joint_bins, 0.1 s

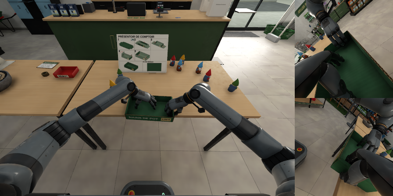R joints 22 49 -30 109 80 -73 -46, 502 -154 780, 0 -1 -100, 9 100 -1, 4, tips 17 43 122, 25 63 123, 6 64 123, -14 64 120. L joints 42 33 -45 91 77 -67 -42, 560 14 777, 2 -3 -100, -3 100 -3, 96, tips 17 11 122, 29 -106 123, 6 -104 125, -18 -107 121. Torso joints 591. Base. Head 0 48. Camera 127 -1 1344, 67 0 -74, 0 -100 0

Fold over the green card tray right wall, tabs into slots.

128 127 127 126 127 129 127 0 128 128 128 128 128 128 128 128 128 128 128 128 128 128 128 127 128 128 128 227 128 128 128 128 128 128 128 128 128 128 128 128 128 128 128 128 128 128
